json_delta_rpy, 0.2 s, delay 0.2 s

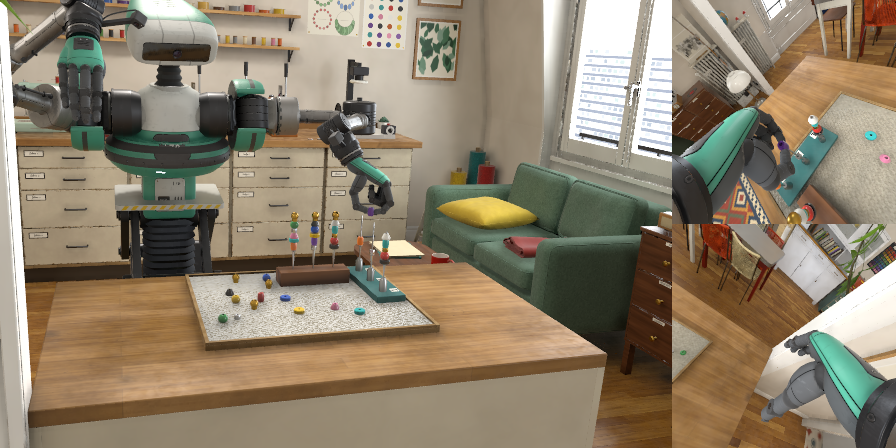R 575 -176 424, 0 0 -100, 100 0 0, 96, tips 15 -12 123, 21 106 124, 4 106 125, -13 107 122, -28 104 102. L 467 422 186, 15 -8 -99, -42 -91 1, 3, tips 18 -33 106, 18 -58 108, 7 -44 65, -10 -42 58, -21 -41 52. Base. Camera 1923 -144 563, -92 30 -25, 30 95 5

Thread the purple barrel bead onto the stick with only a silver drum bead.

{"left": {"position": {"x": 0.0, "y": 0.4, "z": -0.6}, "grip": 0.01}}
